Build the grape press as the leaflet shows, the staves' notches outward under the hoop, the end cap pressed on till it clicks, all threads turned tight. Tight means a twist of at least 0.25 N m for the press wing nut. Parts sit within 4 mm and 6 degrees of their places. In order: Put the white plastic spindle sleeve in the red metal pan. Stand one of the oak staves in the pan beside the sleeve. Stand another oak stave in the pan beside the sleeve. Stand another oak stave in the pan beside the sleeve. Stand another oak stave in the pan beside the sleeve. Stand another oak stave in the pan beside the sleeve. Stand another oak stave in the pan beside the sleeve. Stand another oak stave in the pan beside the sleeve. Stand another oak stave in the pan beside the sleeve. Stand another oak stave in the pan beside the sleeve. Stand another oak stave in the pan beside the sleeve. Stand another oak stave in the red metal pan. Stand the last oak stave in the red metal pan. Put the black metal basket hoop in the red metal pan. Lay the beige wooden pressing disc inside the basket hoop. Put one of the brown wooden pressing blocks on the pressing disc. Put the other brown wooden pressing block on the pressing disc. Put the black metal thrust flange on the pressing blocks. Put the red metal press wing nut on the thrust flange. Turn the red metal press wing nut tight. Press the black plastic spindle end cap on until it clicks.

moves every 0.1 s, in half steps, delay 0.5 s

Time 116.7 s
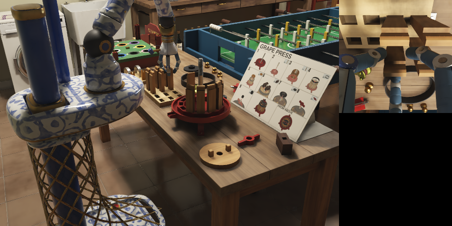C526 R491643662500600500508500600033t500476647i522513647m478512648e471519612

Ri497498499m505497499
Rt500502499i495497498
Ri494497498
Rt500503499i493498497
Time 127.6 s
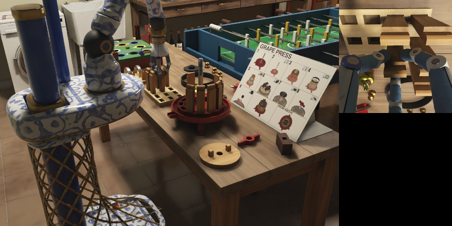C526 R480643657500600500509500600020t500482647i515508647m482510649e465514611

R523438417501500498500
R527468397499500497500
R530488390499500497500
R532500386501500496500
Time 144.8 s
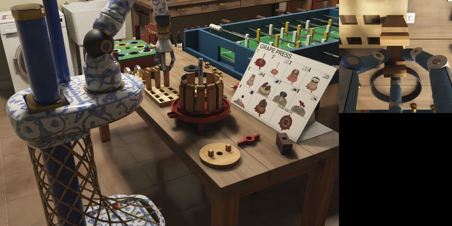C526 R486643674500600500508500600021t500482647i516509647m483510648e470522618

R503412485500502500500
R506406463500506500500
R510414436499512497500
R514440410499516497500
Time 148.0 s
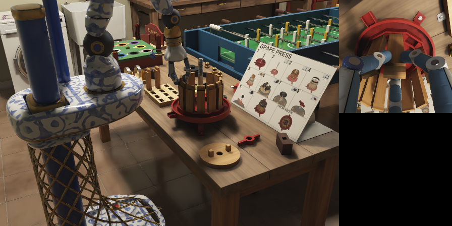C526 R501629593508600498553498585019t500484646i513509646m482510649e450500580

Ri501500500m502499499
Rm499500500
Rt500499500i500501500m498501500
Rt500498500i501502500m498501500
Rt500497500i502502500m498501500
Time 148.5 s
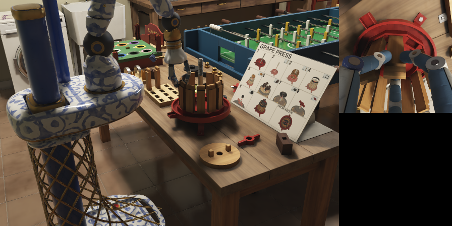C526 R501631593508600498553497585019t500484646i513509646m482510649e451501580

Rt500494500i505503500m496503499
R500498500t500491500i509504500m494504498
R500494500m496503498
R500476500t500495500m498501499
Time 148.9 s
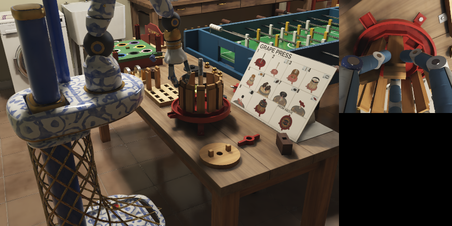C526 R500631593508600498553497585021t500483646i514509646m480511649e451501580

R499458502
R496442512500498500500m501500500
R492440526502494501500
R480462557501490503500
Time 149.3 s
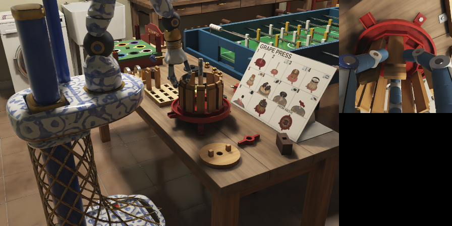C526 R500631593508600498553497585031t500477646i518512646m477513648e451501580

R471492587501484503500
R468512607499480504500
R464518612501480506500
R462520615502478504500
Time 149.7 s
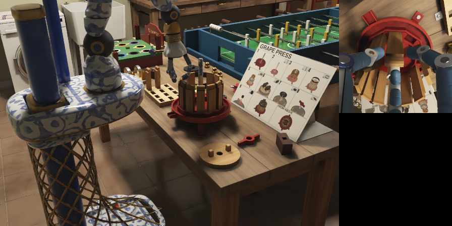C526 R500623594508600498553497585040t500472646i523514646m475514647e443499579

R460520618502478504500
R462520619501478506500e555520540
R464520619501478506500e556524549
R463520618502480504500e551528557
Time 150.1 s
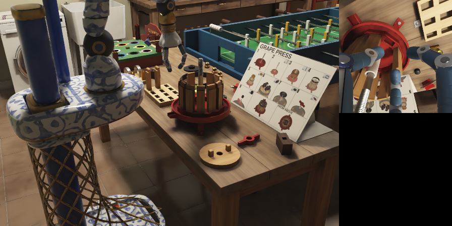C526 R495619611507600498543498590040t500472646i524514646m476514647e441499582

R461522616502480504500e543532564
R465528604502480504500
R472538590502484504500
R483552556502490501500
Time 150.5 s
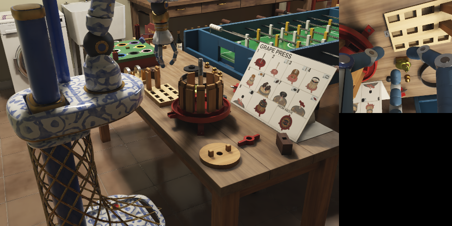C526 R486623636504600499528500596040t500472646i524514646m476514647e450502590

R493560524
R497558508502498501500
R499546502
R501528498
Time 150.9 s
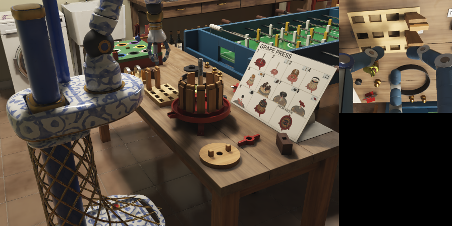C526 R478628661501600499513501599040t500472646i524514646m476514647e460509604

hold
hold
R500500500
Rt500505501i497498501m503498501
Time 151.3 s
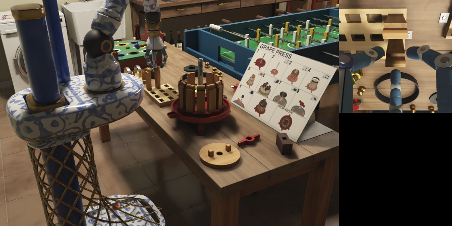C526 R475640669500600499508501600040t500472646i524514646m476514647e465517615

Rt500504502
Rt500504501
Rt500507500i497498501m503498501
Rt500507498i496498500
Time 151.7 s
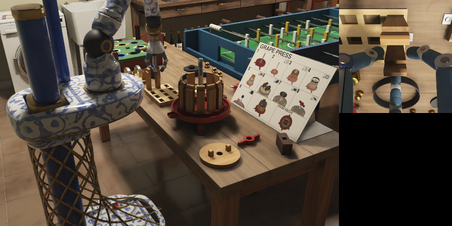C526 R475643669500600500508500600040t500472646i524514646m476514647e466518616

Rt500505499i496498500m503498501
Ri495497499m504497499
Rm505497499
Rm505497499
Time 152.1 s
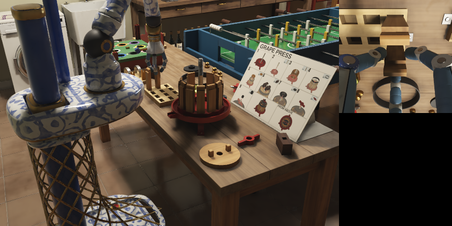C526 R475643669500600500508500600032t500476648i521512647m478513648e466518616

Rm505497499
Rt500501499i497499499
Rt500502499i496499498m505498498
Rt500503499i494499498
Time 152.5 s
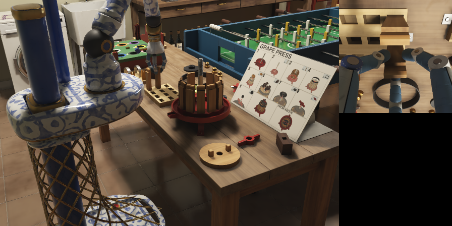C526 R475643669500600500508500600023t500482647i516510647m481511648e466518616

R500498500i494500498
R500480500t500503499i493500498
R500458500
R504432498500504500500
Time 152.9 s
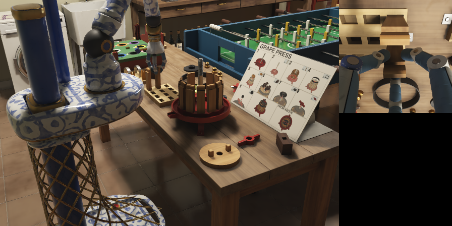C526 R475643669500600500508500600021t500482647i516508647m483510649e466518616

R512412496500510500500
R535406488500526500500
R561412482500544500500
R587436475499562502500
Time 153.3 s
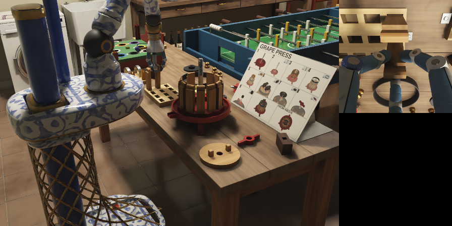C526 R475640669500600500508500600019t500484646i514508646m482510649e466517616

R606466469499576502500
R614488457500586500500
R610500447499590497500
R594502431498592496500
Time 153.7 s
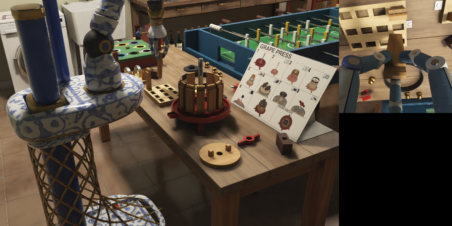C526 R481622667500600500523500597019t500484646i513508646m482510649e460510606

R580502416495594497500
R561502401493592495500
R544504390492590497500
R531506385492586497500
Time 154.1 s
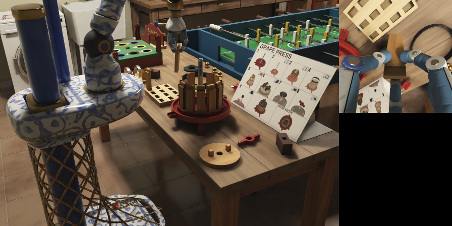C526 R504615659500600500573500568019t500484646i513508646m482510649e463509602

R527508387491580499500
R519514409492564502500
R513522431493548500500
R506528463496526499500
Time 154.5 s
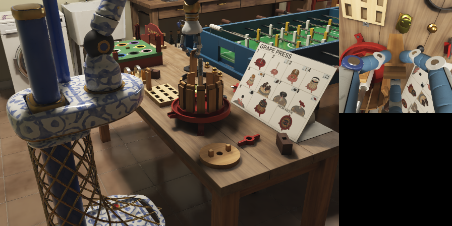C526 R520616640501600496600499504019t500484646i513508646m482510649e465510599

R501532488
R500522500
hold
R500500500
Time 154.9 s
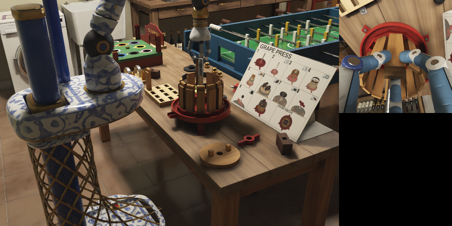C526 R525619617497600491587498452019t500484646i513508646m482510649e465509595

R500500500500500500500
hold
R498506499501500498500
R496514495502498497500
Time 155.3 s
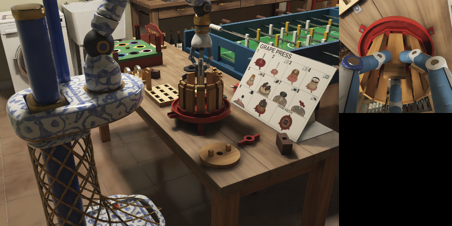C526 R526624614497599490584497445019t500484646i513508646m482510649e468510596

R498518496502498497500
R498518499
R500522500
R500526500
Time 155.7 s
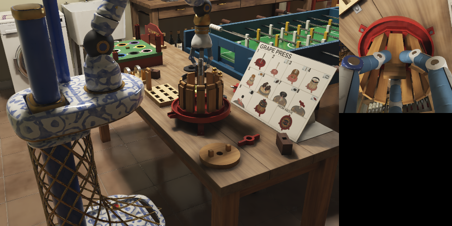C526 R526624614497599490584497445019t500484646i513508646m482510649e468510596

R500518500e511508498
Re506502495
hold
hold
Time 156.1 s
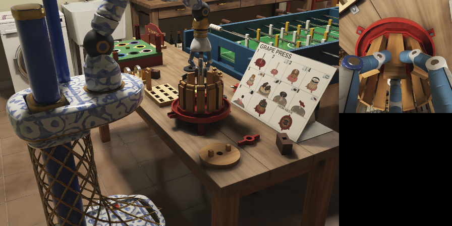C526 R525628614499600492584496446019t500484646i513508646m482510649e469511596

Rt500499501i502501501m505498499
Rt500499500i501500500m502499499
Rm499500500
Ri500501500m499501500
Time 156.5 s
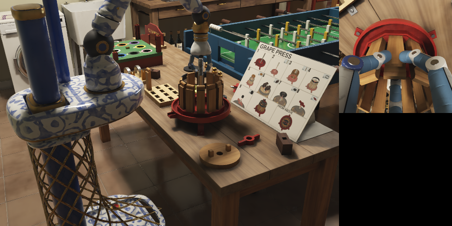C526 R525631614499600492584496446018t500484646i512508646m482510649e471512596

Rt500498500i501502500m498501500
Rt500497500i502502500m498501500
Rt500494500i505503500m495503499
R500498500t500491500i509505500m494504498
R500494500m496502498
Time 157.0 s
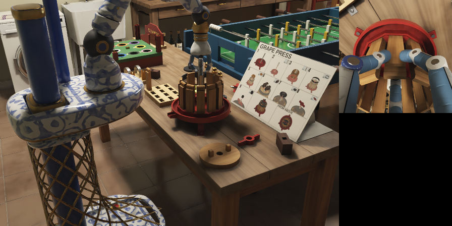C526 R525631614499600492584496446020t500483646i514508646m481511649e471512596

R500480500
R500462500t500498500m500500499
R494444505500494500500i502500501
R483436515500484500500
R461454532502462501500
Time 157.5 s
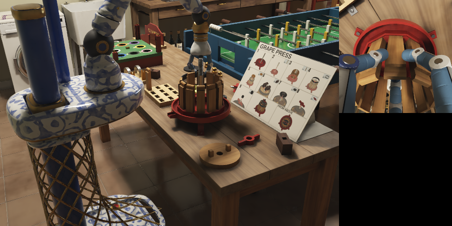C526 R525631614499600492584496446031t500477646i518511646m477514648e471512596

R438480547502442501500
R422500563503426499500
R412508571503416502500
R411510572503412502500
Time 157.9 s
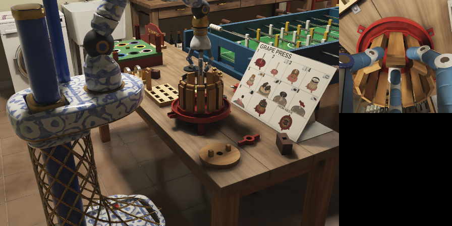C526 R525624614499600492585496447039t500473646i523514646m475514646e467509594

R411510572503412502500
R411510572502414504500
R411510572502414504500
R411510572504414505500
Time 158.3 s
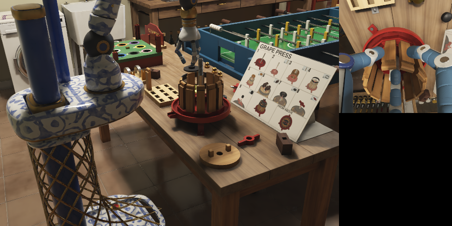C526 R513618624503600493599496485040t500472646i525514647m475514646e457504593

R412510571501414506500
R417510567501418506500
R425516563501426506500
R443538548499444504500
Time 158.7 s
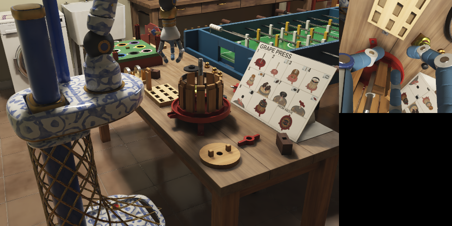C526 R493620640504600497587498549040t500472646i525514647m475514646e452503595

R463562533501462503500
R481570516502480501500
R494562505
R499552502
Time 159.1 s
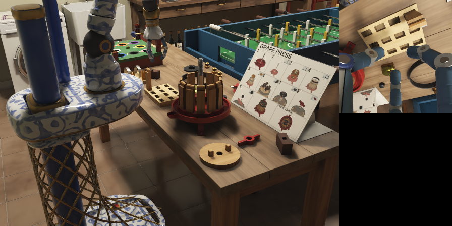C526 R473622656502600500539500592040t500472646i525514647m475514646e451504600

R500542500
R501524498
hold
hold
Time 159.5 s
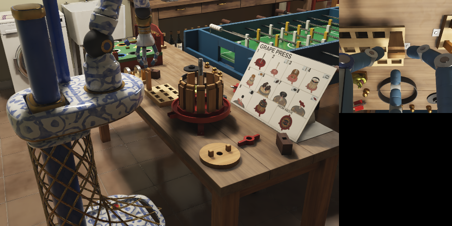C526 R464634663500600499509501600040t500472646i525514647m475514646e456510610

hold
Rt500505501i496498500m503498501
Rt500504502i497499501
Rt500504501i497499501
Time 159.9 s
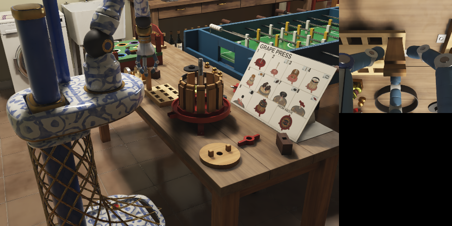C526 R464643664500600500508500600040t500472646i525514647m475514646e459514616

Rt500506500i496498501m503498501
Rt500506499i495497500m503498501
Rt500505499i495497499m503498501
Ri495497498m504498500
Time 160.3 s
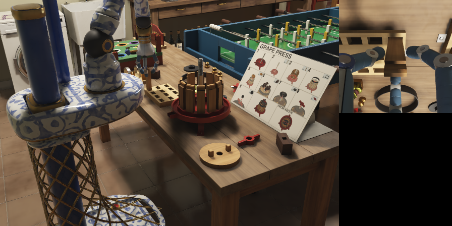C526 R464643663500600500509500600037t500475647i523513647m476514647e459514616

Ri497498499m505497500
Rm505497499
Ri498499499m506497498
Rt500501500i497500499
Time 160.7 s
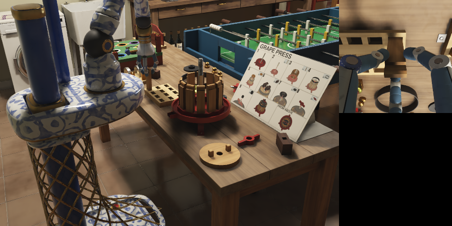C526 R464643663500600500509500600026t500481647i519511648m480512648e459514616

Rt500502500i496500499
R500496500i495501498
R500480500t500503499i494501498
R500460500t500503498i494501498
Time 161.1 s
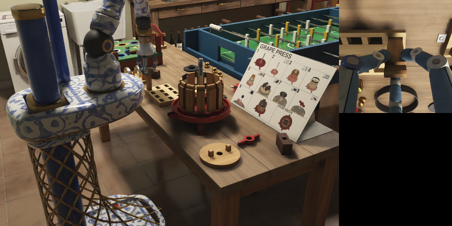C526 R464643663500600500509500600021t500482647i516508647m482510649e459514616

R501436496
R502418489500504500500
R505410472499512502500
R511412449499520502500
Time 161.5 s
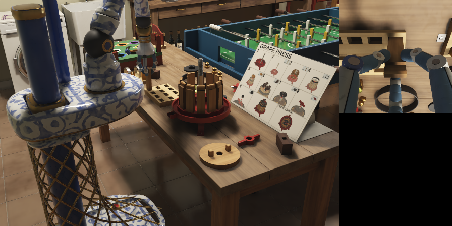C526 R464642663500600500509500600020t500483647i515509647m483510648e459514616

R519434423500530500500
R525462403500538500500
R533484396499542502500
R541498395497544501500
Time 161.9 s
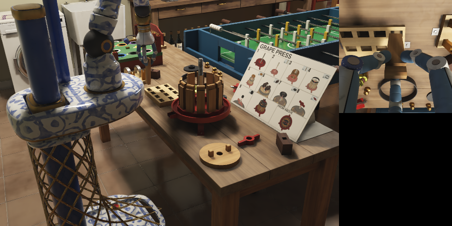C526 R465627662500600500511500599020t500484646i514510646m482510649e454508607

R552504397497546498500
R563504402498548496500
R573504412496548495500
R583504419495546494500
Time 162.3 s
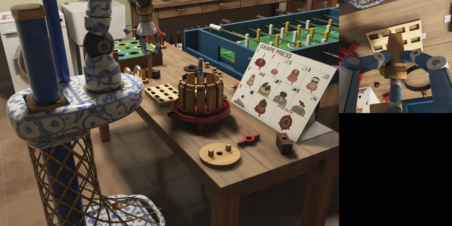C526 R469615644500600501534499594020t500484646i514510646m482510649e441500590

R588506425496544492500
R586510431494542491500
R569518446495534494500
R549526464496524495500
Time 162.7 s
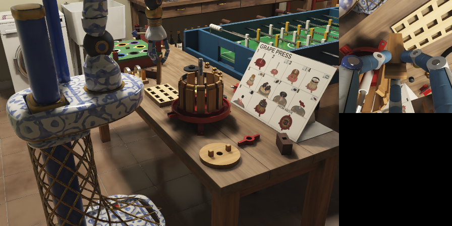C526 R481615623502600500564499577019t500484646i514510646m482510649e435498583

R528530480498514496500
R509532494
R501520498498500499500
hold
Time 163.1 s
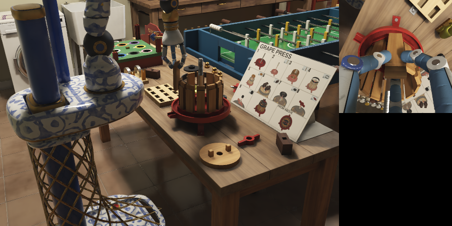C526 R500617608506600496585497553019t500484646i514510646m482510649e442499582

hold
R499508502501498498500
R499518502502498497500
R500518500
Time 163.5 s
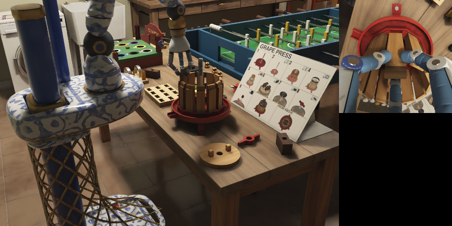C526 R505624604507600494589497546019t500484646i514510646m482510649e450501584

R501518498
R501524498
R500526500
R500516500
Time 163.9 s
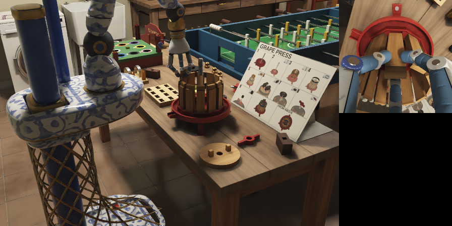C526 R504625604508600495588496547019t500484646i514510646m482510649e451501584

hold
hold
Rt500499501i502499501m504498499
Ri501500500m502499499
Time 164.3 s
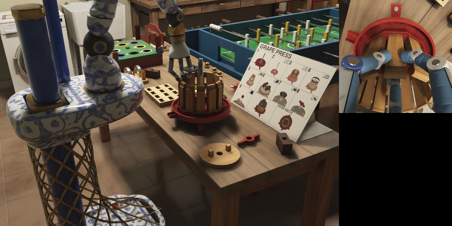C526 R505630604508600495588495547019t500484646i513510646m482510649e454502585

Rt500499500m499500500
Ri500502500m499501500
Rt500498499i501502500m498501500
Rt500497500i502502500m498501500
Rt500494500i505503500m495503499
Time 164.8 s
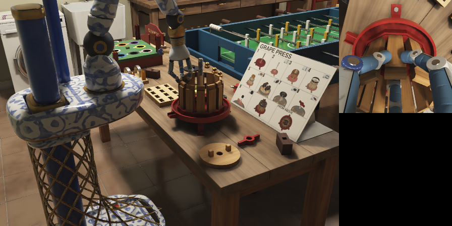C526 R505631604508600495588495547019t500484646i513509646m482510649e456503586

R500498500t500491500i508504500m494504498
R500494500t500493500m496502498
R500478500t500495501i505502501
R499458502
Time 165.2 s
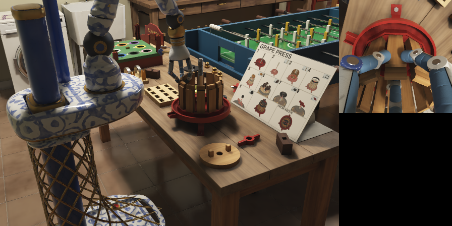C526 R505631604508600495588495547022t500483646i515510646m480511649e456503586

R500442510m501500500
R506436526i501500500
R518456559501500503500
R526488586502500504500
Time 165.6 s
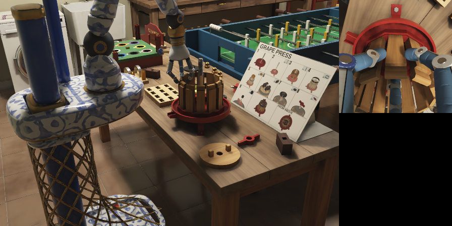C526 R505631604508600495588495547037t500474646i521513646m475514647e456503586

R531518604502500504500e567526534
R530534611e579536544
R530542611503500502500
R530546611503500502500
